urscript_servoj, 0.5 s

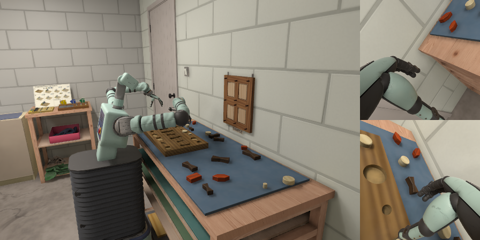R joints 102 54 -67 106 96 -81 69, 563 -35 91, 0 0 -100, 84 54 0, 65, tips 13 0 105, 18 78 105, 3 78 105. L joints 96 116 -74 103 131 -67 13, 498 460 145, 0 -1 -100, -97 25 0, 81, tips 13 10 103, 18 -89 104, 3 -90 105. Torso joints 141. Base. Camera -101 -1505 568, 37 89 -27, 92 -40 -3
servoj([1.7871, 0.9419, -1.1706, 1.8454, 1.6746, -1.4113, 1.2104]) # right
rq_move(49) # right
set_thumb([0.013, 0.000, 0.105]) # right
set_index([0.018, 0.078, 0.105]) # right
set_middle([0.003, 0.078, 0.105]) # right
servoj([1.6716, 2.0261, -1.2852, 1.7930, 2.2927, -1.1762, 0.2316]) # left
rq_move(0) # left
set_thumb([0.013, 0.010, 0.103]) # left
set_index([0.018, -0.089, 0.104]) # left
set_middle([0.003, -0.090, 0.105]) # left
set_torso([0.141])
set_base([0.000, 0.000, 0.0000])

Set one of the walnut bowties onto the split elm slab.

servoj([1.7276, 0.8121, -1.0741, 1.5759, 1.8340, -1.3244, 0.6128]) # right
set_thumb([0.013, 0.001, 0.105]) # right
set_index([0.018, 0.079, 0.105]) # right
set_middle([0.003, 0.079, 0.105]) # right
servoj([1.6711, 2.0261, -1.2858, 1.7935, 2.2925, -1.1752, 0.2313]) # left
